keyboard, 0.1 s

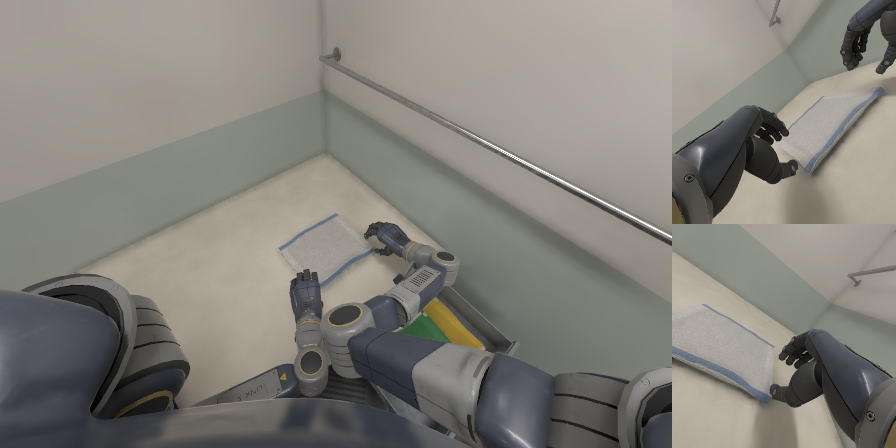R 122 635 377, -34 87 36, -51 -49 70, 40, tips 15 19 124, 21 74 125, 4 74 125, -13 75 121, -28 77 109. L -64 636 228, -7 84 53, 15 54 -83, 40, tips 15 -19 124, 21 -75 125, 4 -75 125, -13 -75 122, -28 -77 110. Base. Head 9 54. Camera 1526, 0 81 58, 100 0 0

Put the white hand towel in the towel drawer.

R> r4 k1 e2 l1 z4 middle 0 2 0 ring 0 2 0 little 0 2 0 L> a2 r4 s1 k1 e3 l1 z3 thumb 0 2 0 index 0 -2 0 ring 0 -2 0 little 0 -2 0
